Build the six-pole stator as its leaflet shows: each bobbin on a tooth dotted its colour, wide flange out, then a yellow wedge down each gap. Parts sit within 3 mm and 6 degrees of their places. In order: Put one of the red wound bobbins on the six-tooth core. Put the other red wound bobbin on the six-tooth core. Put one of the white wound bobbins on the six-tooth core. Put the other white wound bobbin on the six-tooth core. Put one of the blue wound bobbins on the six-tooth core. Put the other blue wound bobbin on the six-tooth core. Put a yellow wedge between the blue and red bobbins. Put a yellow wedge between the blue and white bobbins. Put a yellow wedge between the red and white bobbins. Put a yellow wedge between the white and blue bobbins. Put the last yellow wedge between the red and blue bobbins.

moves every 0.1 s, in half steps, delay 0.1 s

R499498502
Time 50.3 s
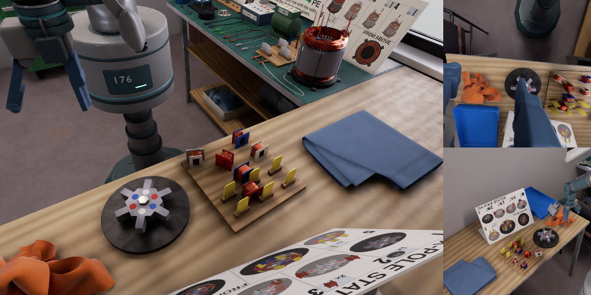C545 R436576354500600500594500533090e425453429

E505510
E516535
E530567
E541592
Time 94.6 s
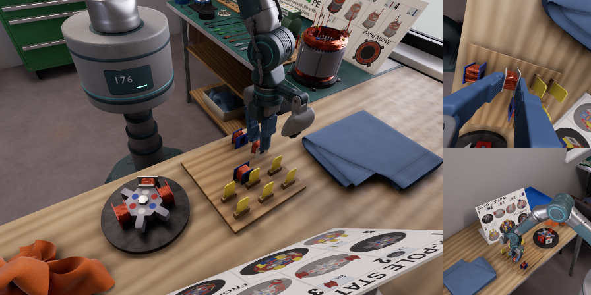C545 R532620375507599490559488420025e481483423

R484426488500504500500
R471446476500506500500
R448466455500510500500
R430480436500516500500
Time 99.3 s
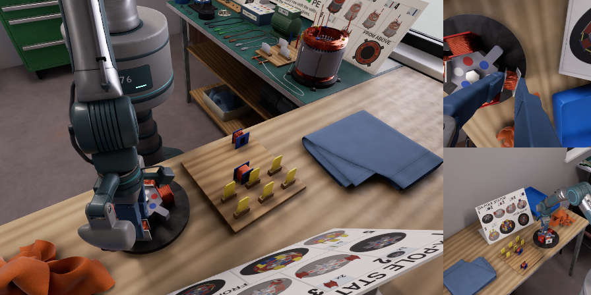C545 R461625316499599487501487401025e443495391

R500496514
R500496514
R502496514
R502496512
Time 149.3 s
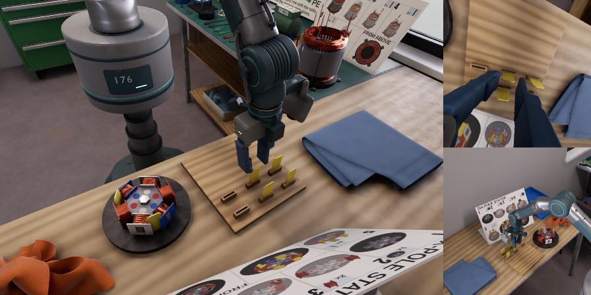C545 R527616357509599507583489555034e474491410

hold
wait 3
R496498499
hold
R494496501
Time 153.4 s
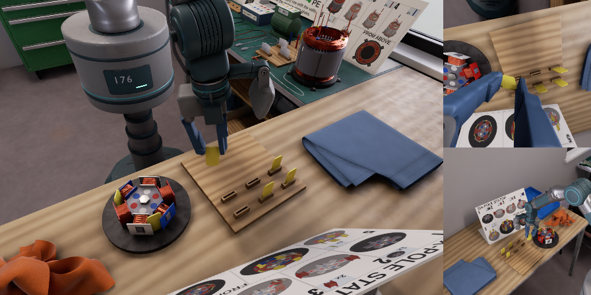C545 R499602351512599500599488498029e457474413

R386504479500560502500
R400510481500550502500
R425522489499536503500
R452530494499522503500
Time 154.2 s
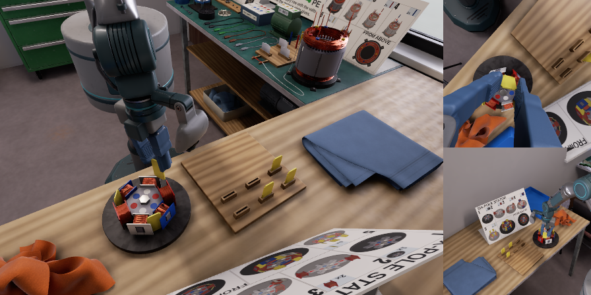C545 R472610346510599495587489451029e444473408

hold
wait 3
R501498502
R502498503
R502498503
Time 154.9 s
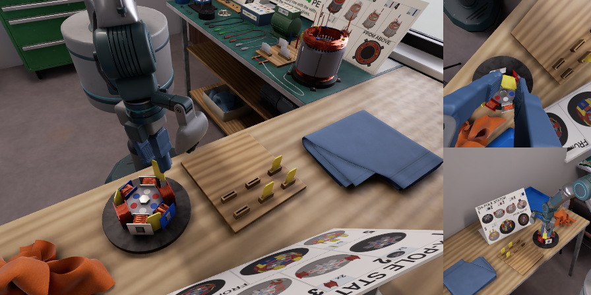C545 R472610346510599495587489451029e444473408

hold
hold
R499500503498502501500
R499506503
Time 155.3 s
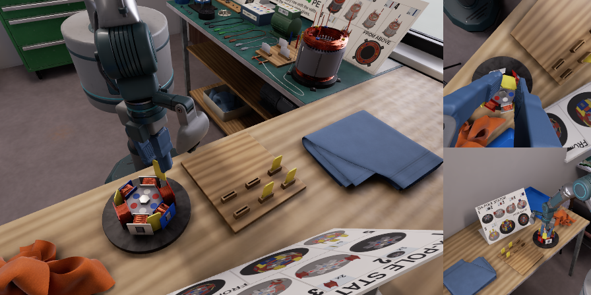C545 R473610346510599495587489451029e445473408

R499512503498502501500
R499520503
R499526503
R498530501
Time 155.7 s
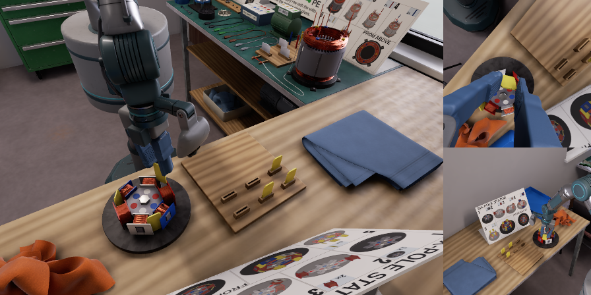C545 R472614347510599494586489450029e445475407

R499530503
R499528503
R499520503
R498512501
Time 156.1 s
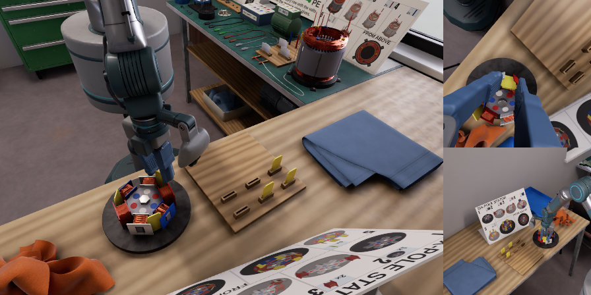C545 R473621347510599494586489450029e447479404

R498506501
hold
hold
hold
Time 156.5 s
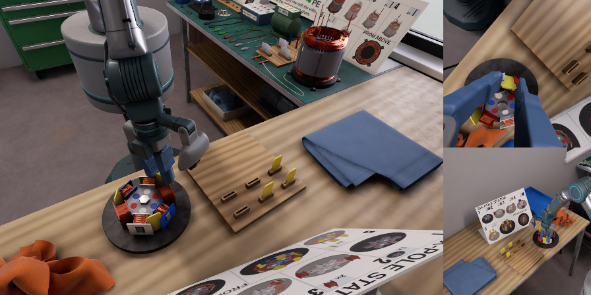C545 R472622347510599494586489450029e447480403

R499498503500500500510
R499498503500500500505
hold
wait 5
R500476500
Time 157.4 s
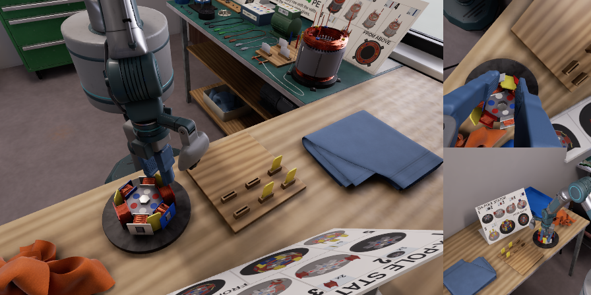C545 R472622347510599494586489450034e447480403

R504454500
R516448500500496500500
R532460503500492500500
R562472500500478500500
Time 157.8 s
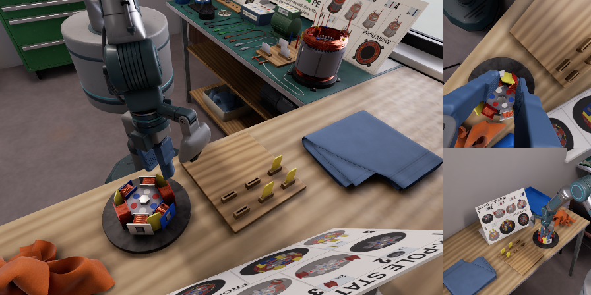C545 R474616347510599494587489451034e447476406

R589482500500462500500
R611490500500444500500
R618494500500432500500
R622496499499424498500
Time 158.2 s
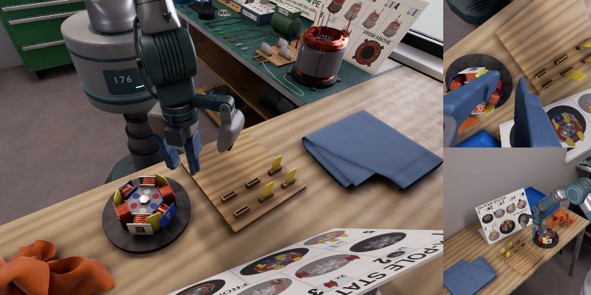C545 R491612346510599497596489475034e454478407

R621498499500422498500
R620500500500426498500
R615502501500434498500
R601506499501448496500
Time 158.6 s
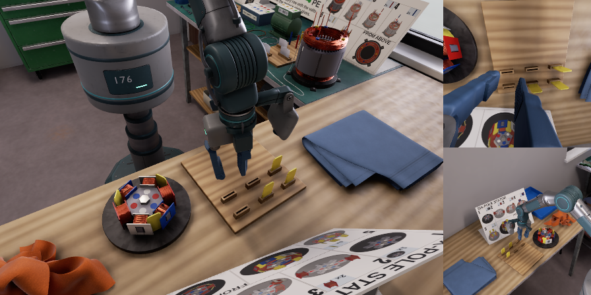C545 R516612345510599503595490529034e467489407

R579510499502464496500
R547514501499482497500
R523514500499492497500
R509508501
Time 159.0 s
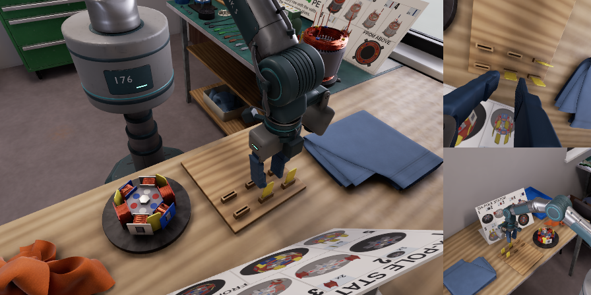C545 R534614345509599507583489554034e476501406

R502504501
R499500502
hold
hold
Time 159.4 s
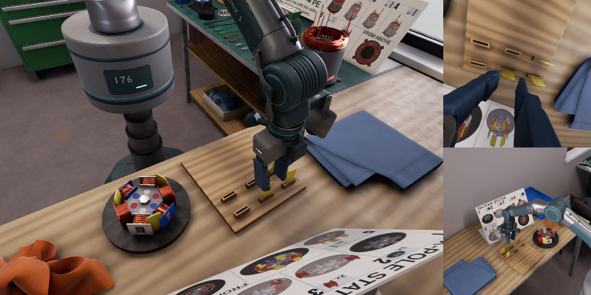C545 R535616345510599507582488555034e477503405

hold
hold
R496496499
hold
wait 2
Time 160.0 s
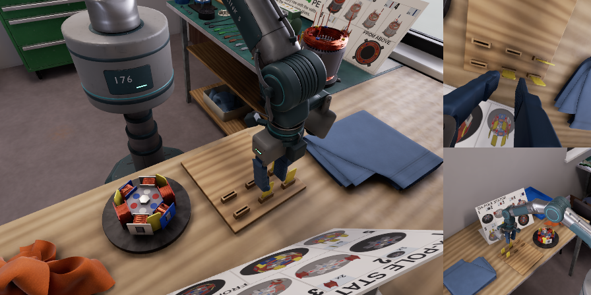C545 R535616345510599507582488555034e477503405

R496514502
R497532501
R497534501
R497522501500500500500
R494510501
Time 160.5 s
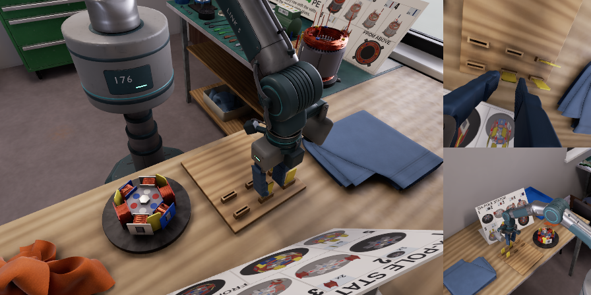C545 R535621344510599507582488555034e478506404

R494504501
R496498499
hold
hold
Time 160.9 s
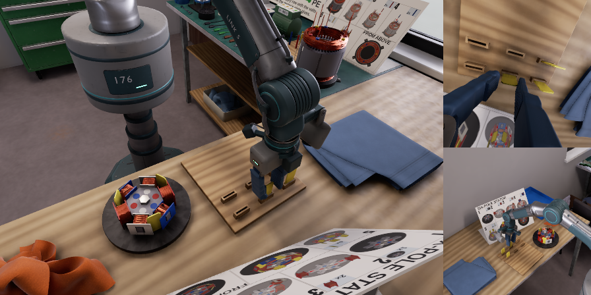C545 R534623344510599507582488555034e478507404

hold
R497496501500500500490
hold
hold
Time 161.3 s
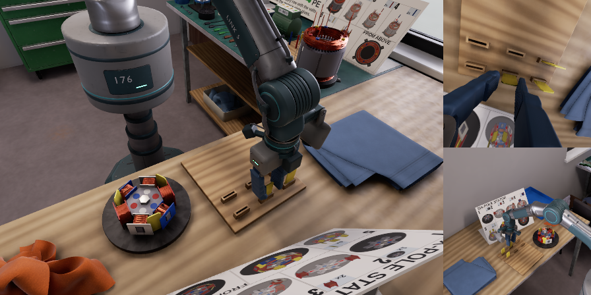C545 R534623344510599507582488555030e478508404

R498498503
hold
R498496503500500500494
hold
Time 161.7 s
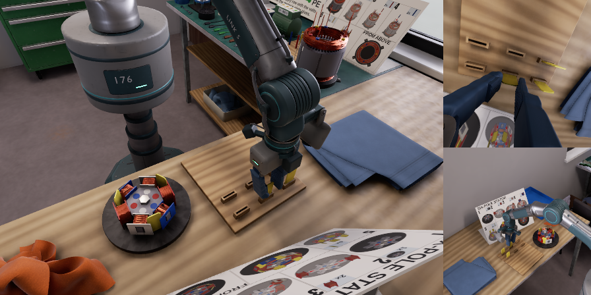C545 R534623344510599507582488555029e478508404

hold
R497470501
R497444501
R491420499500506500500
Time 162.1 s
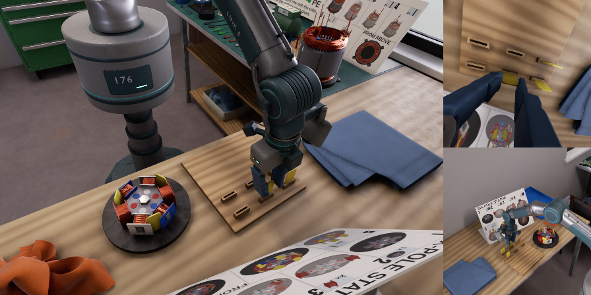C545 R535620344510599507582488555029e478506404

R484418499500512500500
R468426491500516500500
R450446486502520501500
R428468477502526501500
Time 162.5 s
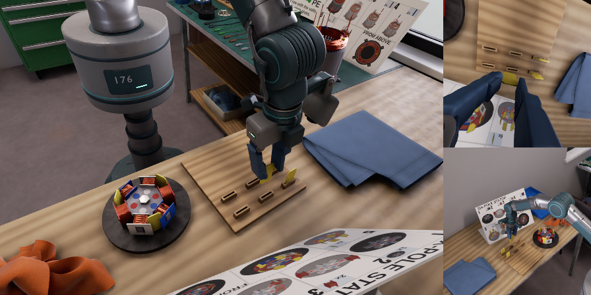C545 R530605343511599505587488548029e474496407

R410482474499534502500
R395490470499540502500
R387494466499546502500
R383496464499550502500
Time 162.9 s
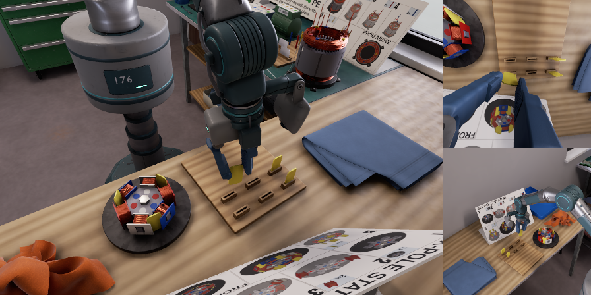C545 R511602337511599503596488524029e464487405

R385496465500550502500
R385496464498550502500
R384496465498550502500
R385496465500546502500
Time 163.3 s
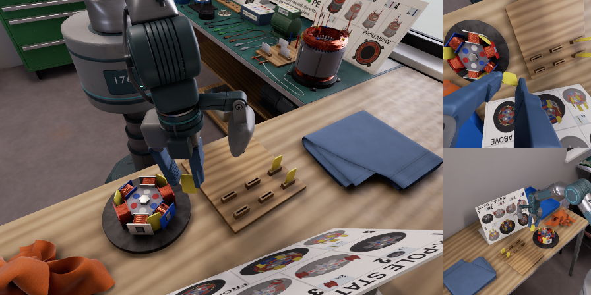C545 R487602329511599498599489487029e452482403

R386498465501544504500
R392506468501538504500
R405512471499530503500
R430522480498520501500
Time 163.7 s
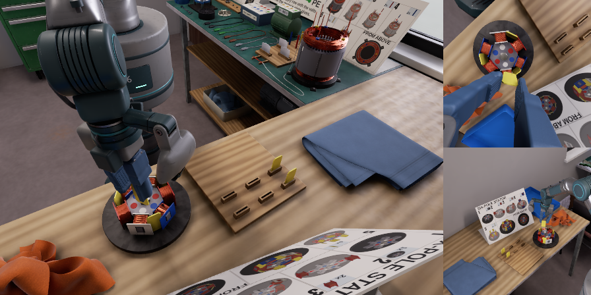C545 R464602322509600496591490459029e441481400

R459530489498514501500
R483530498
R496524500
R499514503
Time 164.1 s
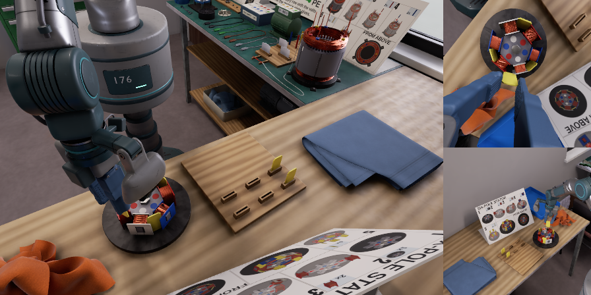C545 R457609320508600495587490451029e436484396

R501506502500502500500
hold
hold
hold
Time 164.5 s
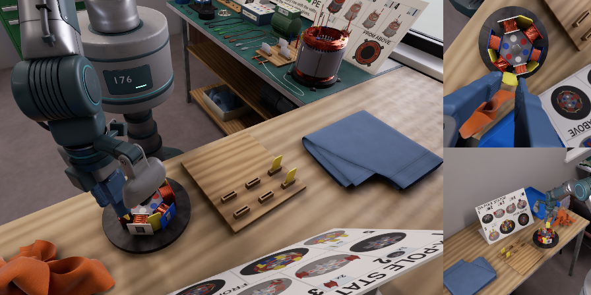C545 R457610319508600495586490450029e436485395

hold
hold
R502498503
hold
R502496503
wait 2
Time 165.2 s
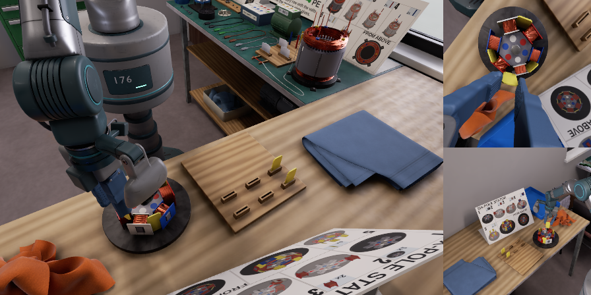C545 R457610320508600495586490450029e436485396

R499504503498498501500
R499510503
R499516503
R498520501
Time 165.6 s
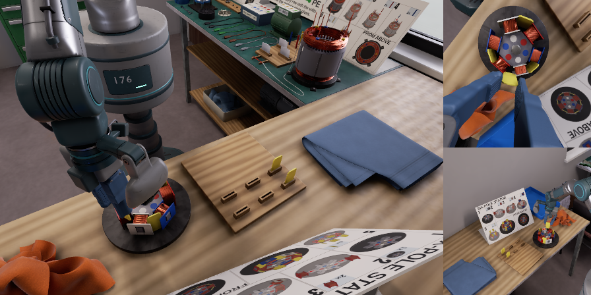C545 R457611320508600494587490451029e437485395

R498526501
R499530503
R499530503
R499528503
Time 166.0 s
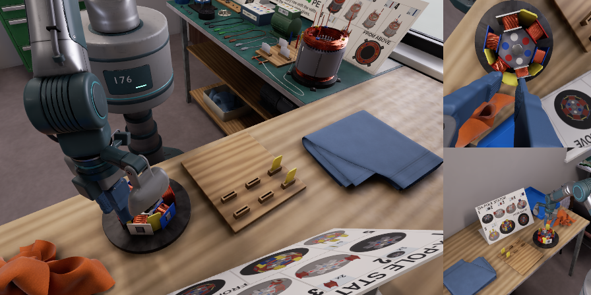C545 R457617320508600494587490451029e437489393

R499518503
R501512502
R501506502
hold
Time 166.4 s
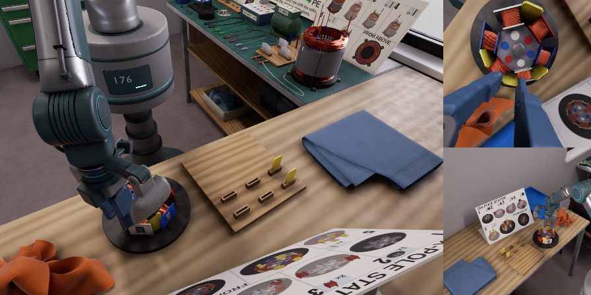C545 R457622320508600494587490451029e437492392

R499498503
hold
hold
hold
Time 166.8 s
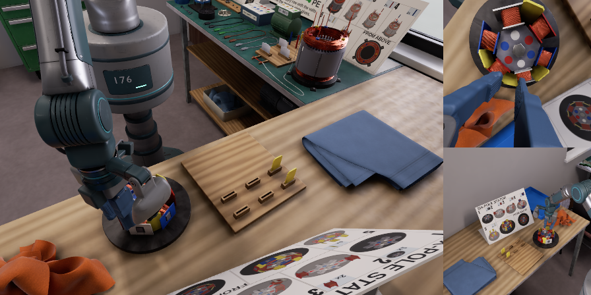C545 R457623320508600494587490451029e437492391

R501498502500500500510
R501498502500500500505
hold
hold
hold
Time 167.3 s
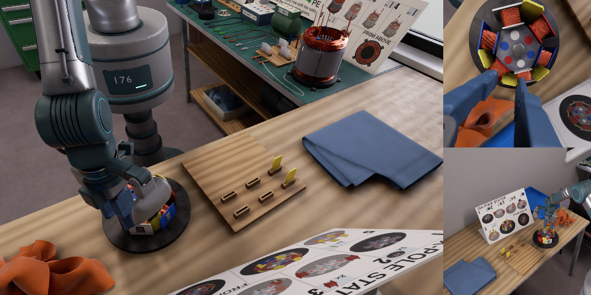C545 R457623320508600494587490451034e437492391

hold
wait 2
R501474502
R504454503
R513448507500498500500
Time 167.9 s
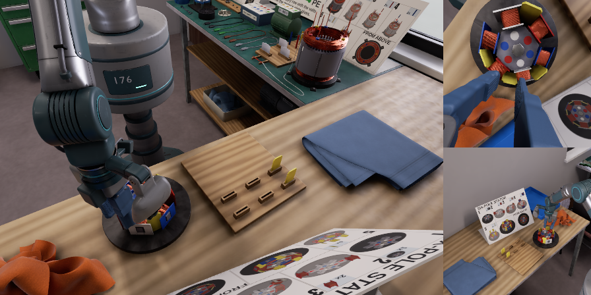C545 R457620319508600494587490451034e437491392

R525460516500496500500
R549472530500488500500
R574480544500480500500
R593488554500472500500
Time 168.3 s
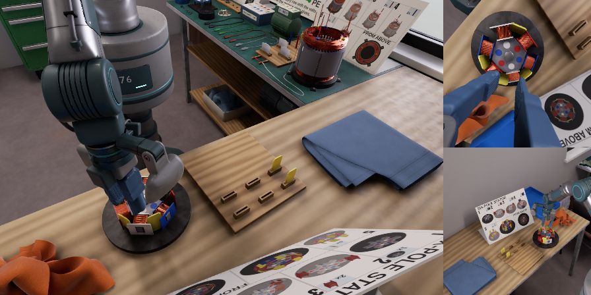C545 R464613324508600495589490456034e439485396

R600494560500464500500
R604496562502458499500
R604498564501456497500
R604498560502454498500
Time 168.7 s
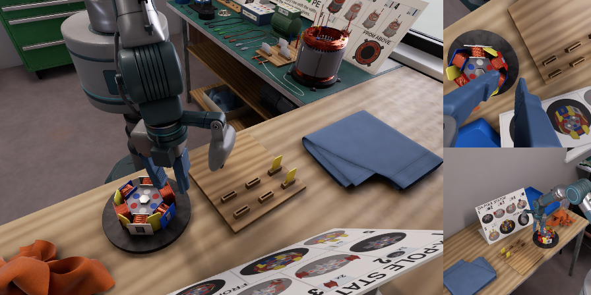C545 R485612335509600497598491482034e450483402

R604498562502452498500
R604498562502450498500
R602498561500450498500
R601496561500452498500
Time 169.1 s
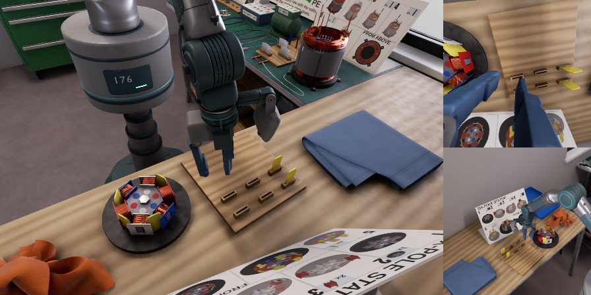C545 R507612348510599501598490517034e462483407

R601496561501456496500
R601500560503460497500
R596502557503466499500
R583506549501474498500
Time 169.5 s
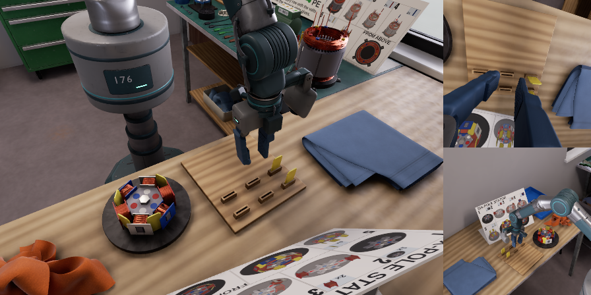C545 R529612360510599505588489546034e473487413

R565510539501482498500
R540514527501490498500
R521512516
R505508506499498497500
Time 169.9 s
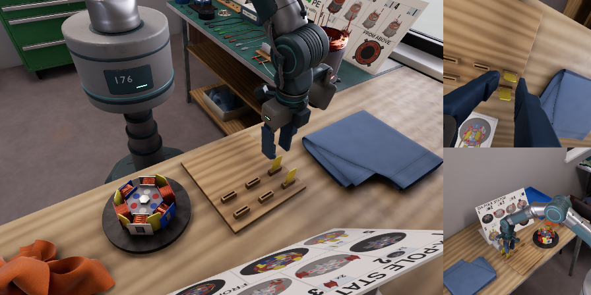C545 R542615367509599506582489556034e481492416

R501504503
hold
hold
hold
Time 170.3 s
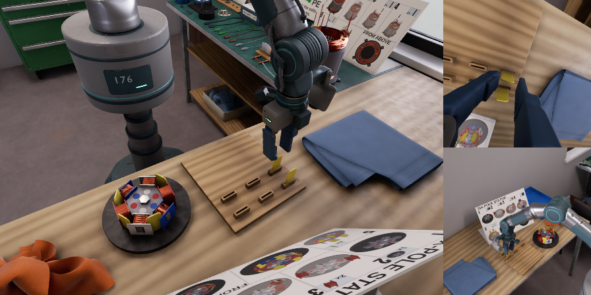C545 R542616367510599506582488557034e482493416

hold
R497496501
R496496499
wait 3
R497514501500502500500
R497530501503502499500
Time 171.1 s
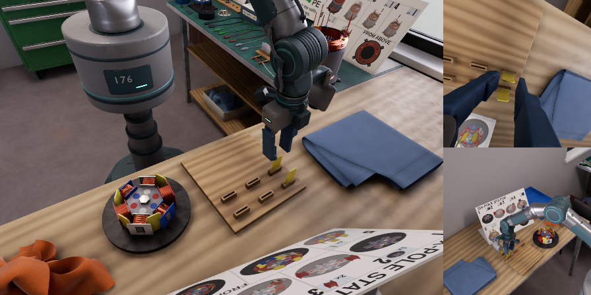C545 R542616367510599506582488556034e482493416

R497532501
R497522501
R497510501
R496504499
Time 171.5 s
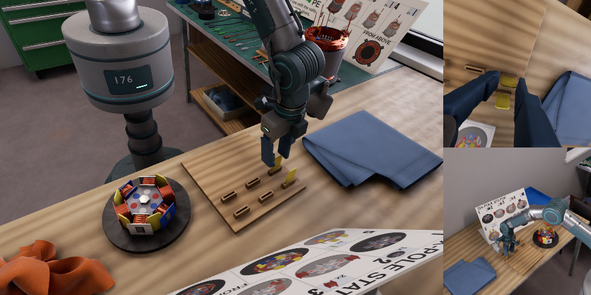C545 R542622367510599508582487556034e483497414

hold
R496498499
hold
hold
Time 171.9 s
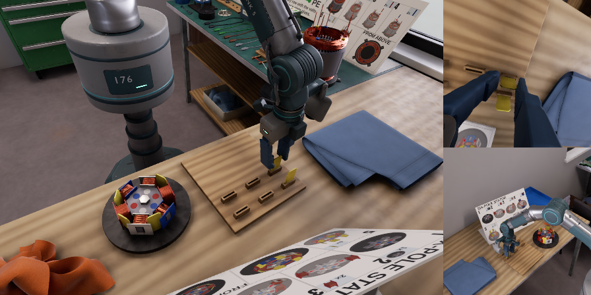C545 R542623367510599508582487556034e483498414

R497496501500500500490
hold
hold
hold
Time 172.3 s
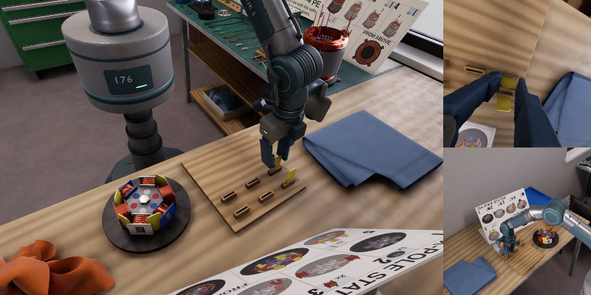C545 R542623367510599508582487556029e483498414

hold
R498496503498500499494
hold
R499496502500500500500
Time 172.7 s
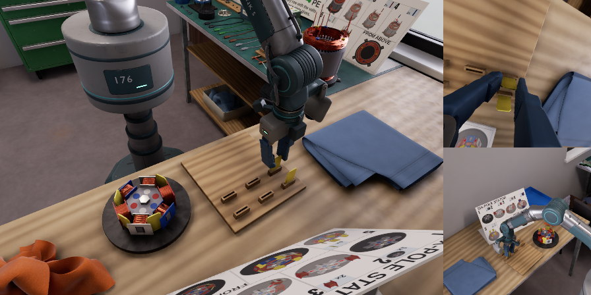C545 R542623367510599507582488556029e483497414

R497498501
hold
R497492501
R497468501
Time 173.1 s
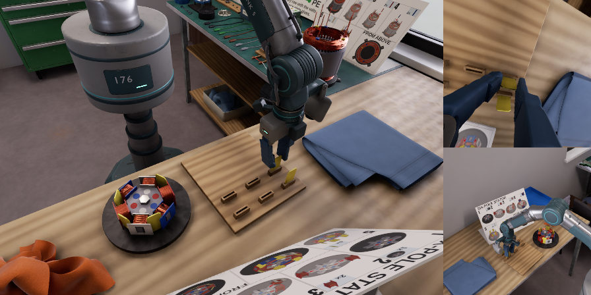C545 R542623367510599507582488556029e483498414

R496442502
R490420500
R481414499
R463426494500502500500
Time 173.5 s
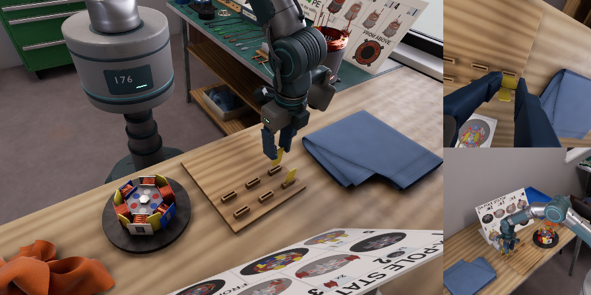C545 R541614367510599507582488556029e481491416

R442448490
R418472486499502502500
R398486480
R385494479499502502500
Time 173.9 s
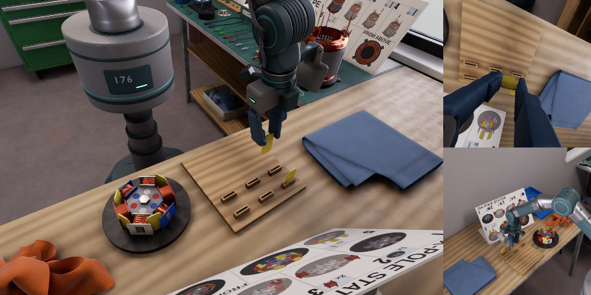C545 R530602364510599506583488555029e473481418

R378494477
R377496477499504502500
R377496477
R376498475501504503500
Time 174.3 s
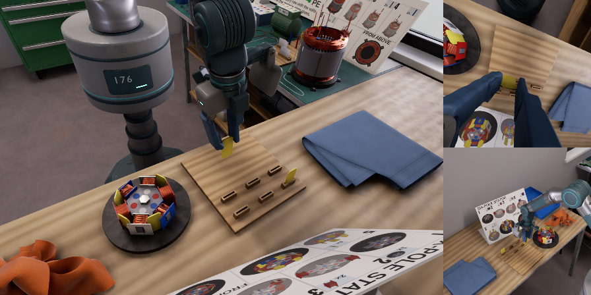C545 R506602360510599506584488553029e460473416

R376498476
R375498477498502503500
R378498477
R384502478498502503500
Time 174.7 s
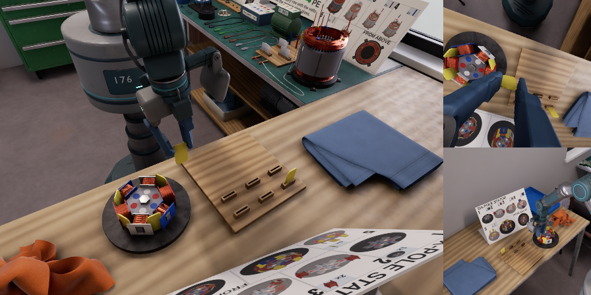C545 R480602355510599506585489552029e447469413

R395512481499504502500
R422524486
R453532493
R480532498
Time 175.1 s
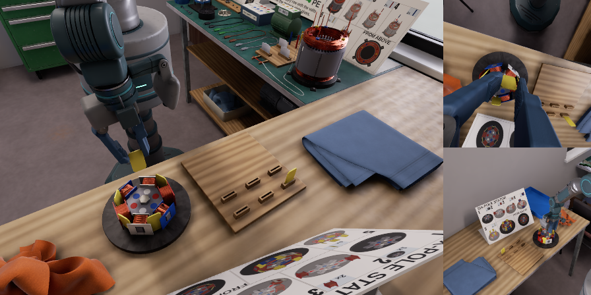C545 R459604351510599505586489550029e437469409

R494524499
R499514502499500502500
R501506503
hold
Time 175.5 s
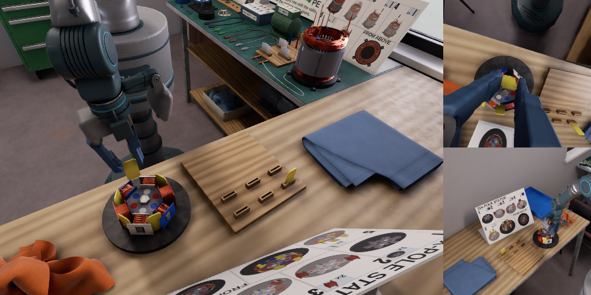C545 R456610350509600505586490550029e436472406

hold
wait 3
R502498501
hold
hold
